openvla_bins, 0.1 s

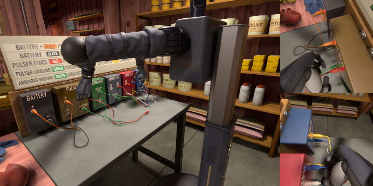R -21 -92 1271, -51 78 37, 80 28 53, 14, tips 14 27 106, 17 67 108, 7 44 65, -10 41 58, -22 40 52. L -322 19 942, 1 57 82, 42 -75 51, 13, tips 13 -28 106, 17 -66 107, 6 -45 65, -10 -42 57, -22 -40 52. Base. Camera 471, -2 -95 -31

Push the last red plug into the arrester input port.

140 134 112 131 139 128 48 128 128 128 128 128 128 128 127 129 128 128 128 127 128 127 138 129 114 136 152 126 45 129 128 127 128 128 128 128 128 130 128 129 128 128 128 128 128 128 128
